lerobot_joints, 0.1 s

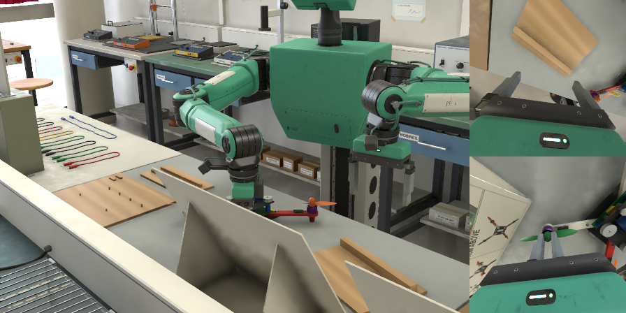R joints 86 -3 -85 57 -96 92 -61, 673 103 67, 0 0 -100, -85 -52 0, 15. L joints 105 63 -96 102 98 -96 -143, 564 384 171, 0 0 -100, -3 -100 0, 110. Torso joints 594. Base. Camera 1688 825 680, -76 -56 -33, -58 81 -4
{"right_j1.pos": 86.0, "right_j2.pos": -3.0, "right_j3.pos": -85.2, "right_j4.pos": 57.4, "right_j5.pos": -96.2, "right_j6.pos": 92.0, "right_j7.pos": -61.5, "right_grip.pos": 13, "left_j1.pos": 105.1, "left_j2.pos": 63.2, "left_j3.pos": -96.4, "left_j4.pos": 102.5, "left_j5.pos": 97.8, "left_j6.pos": -95.5, "left_j7.pos": -142.7, "left_grip.pos": 100, "t1.pos": 594.1, "forward.pos": 0.0, "left.pos": 0.0, "turn_left.pos": 0.0}

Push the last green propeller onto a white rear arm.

{"right_j1.pos": 85.6, "right_j2.pos": -2.9, "right_j3.pos": -85.4, "right_j4.pos": 57.5, "right_j5.pos": -96.4, "right_j6.pos": 91.7, "right_j7.pos": -61.5, "right_grip.pos": 0, "left_j1.pos": 105.1, "left_j2.pos": 63.2, "left_j3.pos": -96.4, "left_j4.pos": 102.4, "left_j5.pos": 97.8, "left_j6.pos": -95.5, "left_j7.pos": -142.8, "left_grip.pos": 100, "t1.pos": 594.0, "forward.pos": 0.0, "left.pos": 0.0, "turn_left.pos": 0.0}
